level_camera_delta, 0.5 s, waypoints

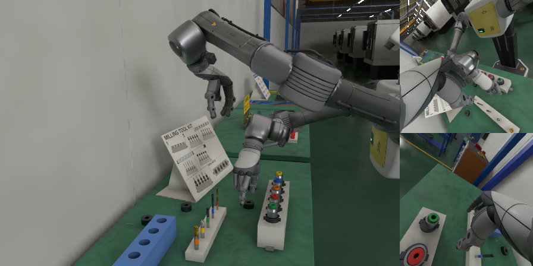R 142 477 1025, -3 100 -4, -51 -5 -86, 56, tips 10 1 134, 16 98 135, 7 47 80, -11 43 71. L 53 201 1004, 0 100 0, -72 0 -70, 32, tips 15 -27 134, 26 -75 136, 7 -75 135, -11 -43 71. Base. Camera 627, -1 25 97, 100 2 0

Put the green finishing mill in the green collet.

R449505511502507498486t502513500i500490500m500500501r500500499 L500500500500500500501t500500500i500499500m500500500r500500499 B500500500
